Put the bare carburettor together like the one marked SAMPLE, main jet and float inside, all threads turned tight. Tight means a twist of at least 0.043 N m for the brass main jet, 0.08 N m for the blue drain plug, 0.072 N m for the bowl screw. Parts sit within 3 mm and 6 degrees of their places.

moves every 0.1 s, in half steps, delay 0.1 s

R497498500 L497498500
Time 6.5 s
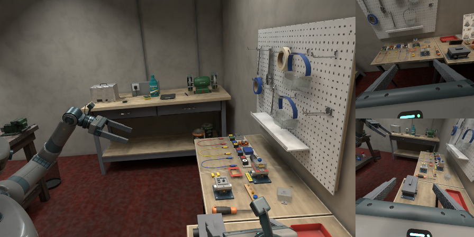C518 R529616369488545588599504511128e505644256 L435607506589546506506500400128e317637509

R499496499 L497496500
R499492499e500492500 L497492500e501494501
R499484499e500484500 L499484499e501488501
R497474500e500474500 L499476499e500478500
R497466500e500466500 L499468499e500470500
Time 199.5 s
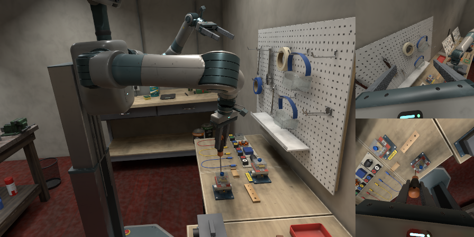C518 R540624494486598513436501423032e527527409 L568508587563546438430500429128e477537664

R497496497501364499500e523498558
R497498497501360499500
R497498497500358500500
R497498497500358500500e519498563
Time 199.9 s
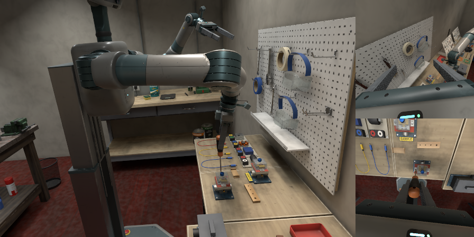C518 R540624493481598499512501401032e531527418 L568508587563546438430500429128e478538663

R499498499500376500500
R500500497500400500500
R497506497500436500500
R498510496
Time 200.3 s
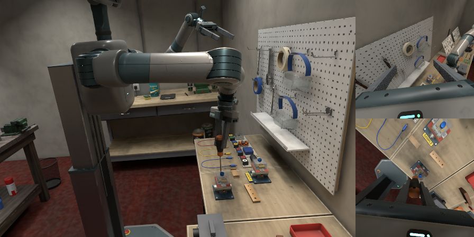C518 R540624494485598487568501427032e533526425 L568508587563546438430500429128e477537664

R498508496500508500500
R500504497500540500500e498508493
R497504497500580500500
R497504497501612499500e490510464
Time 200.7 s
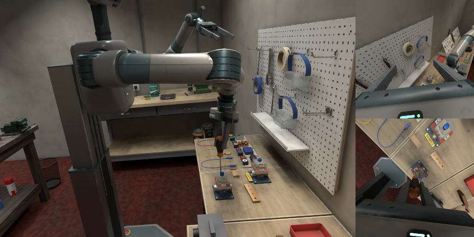C518 R540625494483598490557501418032e532527424 L568507587563546438430500429128e478537663

R497504497501634499500
R497504497501642499500e482508443
R499504499500642500500
R499504499500642500500e482502451
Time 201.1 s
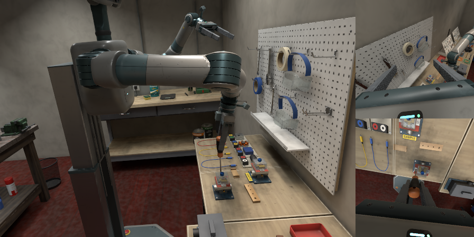C518 R540625493481598503492502400032e530528416 L568507587563546438430500429128e477537664

R500504500500638500500
R499504499500632500500
R499504499500626500500
R499504499500620500500e487500472
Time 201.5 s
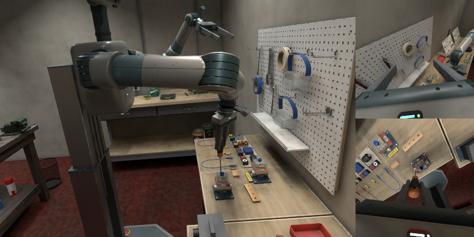C518 R540625494490598517419502442032e526528406 L568507587563546438430500429128e478538663

R500502497500616500500e492492482
R500504497500614500500
R500504497500616500500e497506494
R500504497500616500500
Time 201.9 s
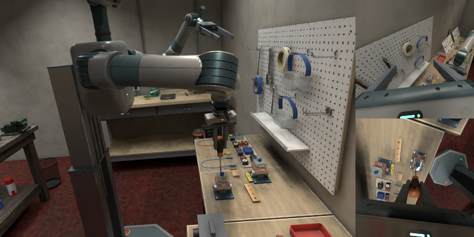C518 R540625494502598519400502504032e525527403 L568507587563546438430500429128e478538663

R500504497500616500500
R500504497500616500500
R500504497500620500500e508534524
R500504497500622500500
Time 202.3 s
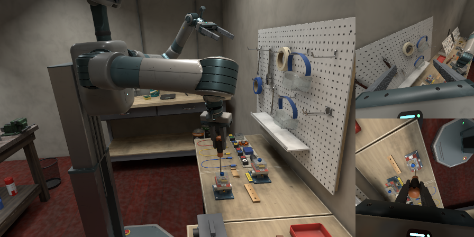C518 R540625494513598515419502558032e525530403 L568507587563546438430500429128e478537663

R500504497500628500500
R498504496501632499500e512546543
R498504496501638499500
R498504496501640499500e512544549
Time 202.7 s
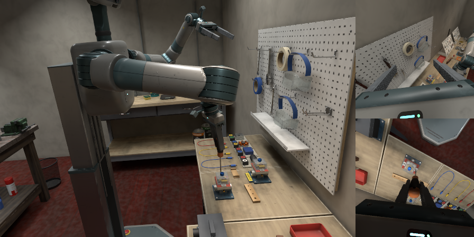C518 R540625494519598500489502599032e527538411 L568507587563546438430500429128e478537663

R498504496501644499500
R497504497501644499500e508544548
R497504497501636499500
R497504497501614499500
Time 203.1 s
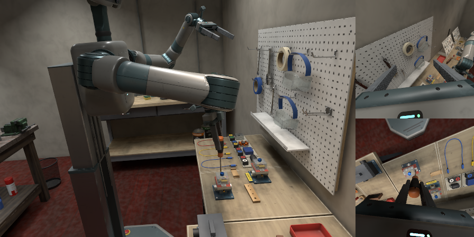C518 R540625493515598487557502582032e529543417 L568507587563546438430500429128e478538663

R497502497501582499500
R497502497501546499500
hold
hold
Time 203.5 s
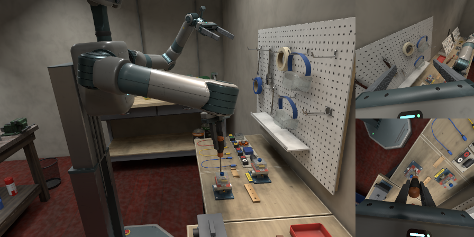C518 R540625493508598482587502549032e529548421 L568507587563546438430500429128e478538663

hold
R497496497
R499490499499498499500
R499488499499478499500e504482501
R499486499499452499500e504474493
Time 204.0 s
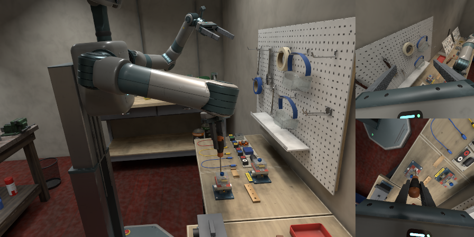C518 R540625493509598482586502551032e529547422 L568508587563546438430500429128e478538663

R497492497500414500500e500468479
R497496497501386501500e497464465
R497498497501366501500
R497496497500360500500
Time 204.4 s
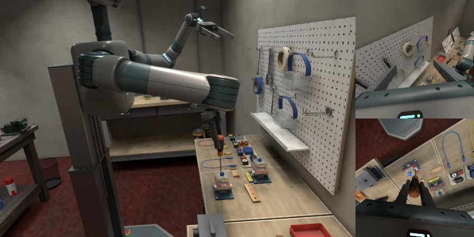C518 R540624493516598488553502585032e529543419 L568507587563546438430500429128e478537664

R497498497500360500500e486464447
R499498499500362500500
R499498499500366500500e488446454
R499498499500370500500e490444461
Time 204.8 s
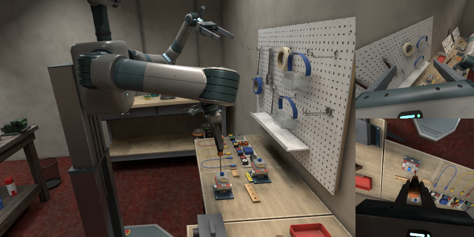C518 R540624493519598506465501594032e526535408 L568507587563546438430500429128e478537663

R497496497500376500500
R497496497500380500500e492458476
R499498499500384500500
R499498499501386499500e498464493
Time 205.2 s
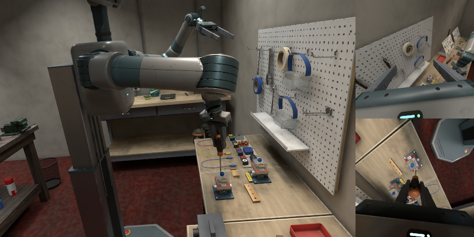C518 R540624493512598516417501555032e525528404 L568507587563546438430500429128e478538663

R499498499501390499500
R497496497501390499500
R499496499500390500500
R499498499500388500500
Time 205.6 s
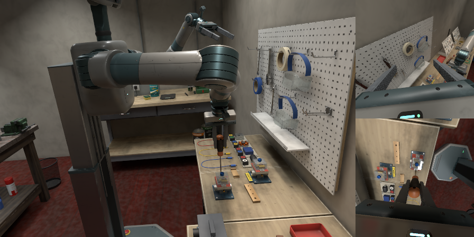C518 R540624493500598521400501494032e525523403 L568507587563546438430500429128e478537664

R499498499500386500500
R497500497501384499500e516506536
R496498499501380499500
R497498497501372499500
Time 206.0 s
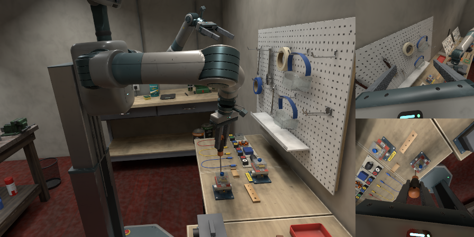C518 R540624493486598515431501427032e527523409 L568507587563546438430500429128e478537664

R497496500500366500500e523508561
R499498499500362500500
R499498499500358500500e522500566
R497498497501358499500
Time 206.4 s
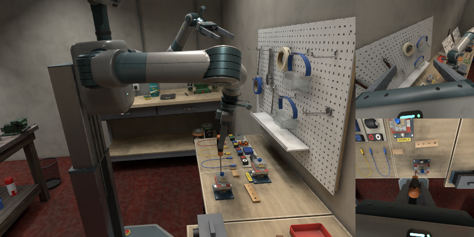C518 R540624494479598500503501400032e531524418 L568508587563546438430500429128e477537664

R497498497501366499500e515496554
R497500497500390500500
R497504497500420500500
R499508499500456500500
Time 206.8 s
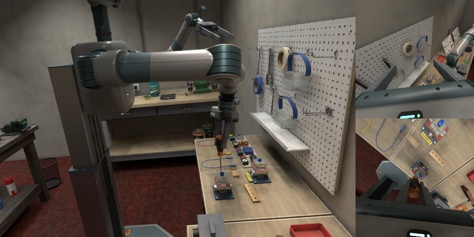C518 R540624494483598488562501421032e533524425 L568507587563546438430500429128e478537663

R497508497500492500500
R500506497500528500500
R499502499500564500500e495506479
R499502499501600499500
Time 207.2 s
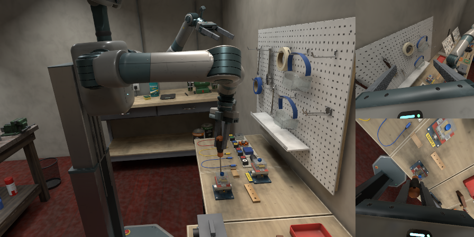C518 R540625494482598488560501420032e533525425 L568507587563546438430500429128e478537663

R497500497501624499500e486504450
R497500497501638499500
R499500499500642500500e482502443
R499500499500640500500
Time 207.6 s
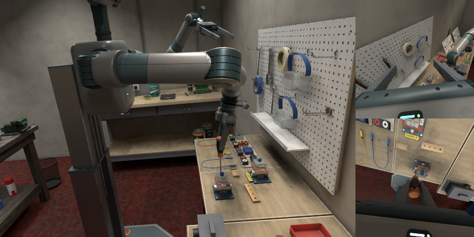C518 R540625493480598504489502401032e530526416 L568507587563546438430500429128e477537664

R500500500500636500500e482496451
R499500499500628500500
R499500499500624500500
R499500499500620500500e486498468
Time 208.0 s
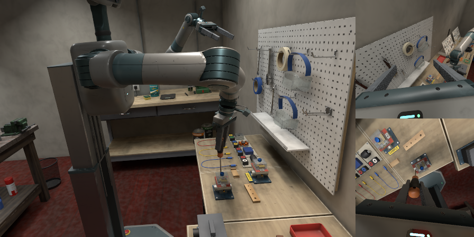C518 R540625493488598517423502436032e527525407 L568507587563546438430500429128e478537664

R499500499500616500500e487506472
R500500497500614500500e486530474
R500500497500614500500
R500500497500614500500
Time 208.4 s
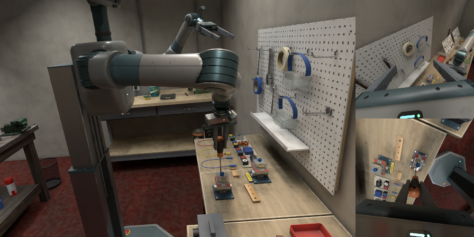C518 R540625494501598520400502498032e524527402 L568507587563546438430500429128e478538663

R500500497500614500500
R499500499500614500500
R500500497500616500500
R500500497500620500500e510534528
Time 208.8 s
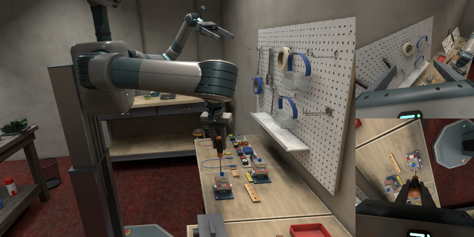C518 R540625494512598516415502553032e524532402 L568507587563546438430500429128e478538663

R500500497500624500500
R499500499500628500500
R499500499500634500500
R497500497501638499500e514542553
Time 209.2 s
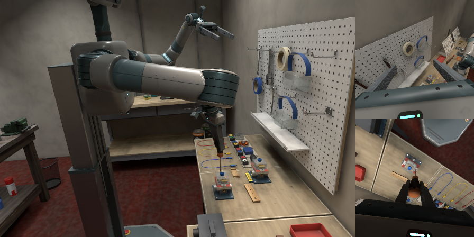C518 R540625494520598504472502596032e526538407 L568507587563546438430500429128e478538663

R497500497501640499500
R497500497501642499500
R497500497501640499500
R497500497501620499500e502538537
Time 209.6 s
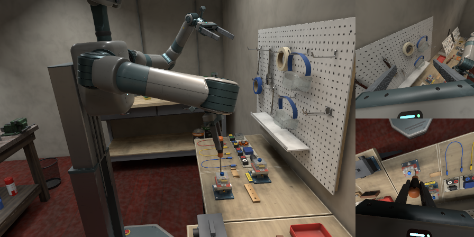C518 R540625493516598488551502586032e528545417 L568507587563546438430500429128e478537663

R497500497501594499500
R497500497501556499500
hold
R499500499500508500500
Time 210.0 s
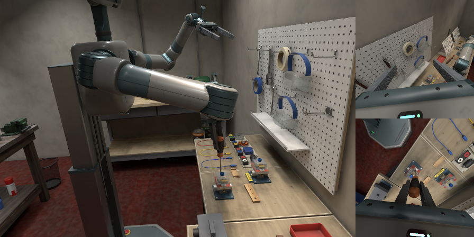C518 R540625493509598481587502549032e528551421 L568507587563546438430500429128e478537663

hold
hold
hold
R497496497
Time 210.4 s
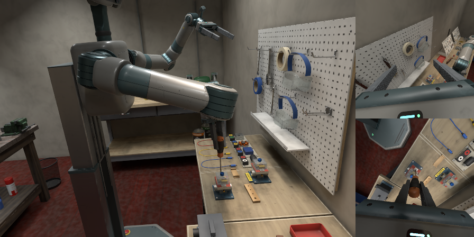C518 R540625493508598481588502548032e528551422 L568507587563546438430500429128e478537663

R497492497501496499500
R497488497501476499500
R499488499500450500500
R499490499500414500500e502468480
R499494499500386500500e500460467
